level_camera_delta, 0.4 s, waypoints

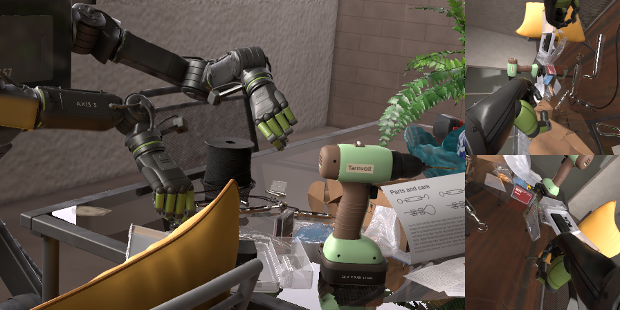R -77 477 1360, 3 100 -4, 69 -5 -72, 0, tips 18 36 106, 19 53 108, 6 44 63, -10 42 56, -22 42 51. L 133 363 1544, 59 80 -14, 16 6 98, 13, tips 17 -27 106, 17 -67 107, 7 -43 74, -10 -40 66, -21 -40 59. Camera 481, 2 24 97, 100 -7 0

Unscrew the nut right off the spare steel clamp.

R501502502501410500500t501506497i501495497m500500501r500500500l501500501 L500500500500500500501t500501500i500499500m500500499r500499499l500500499
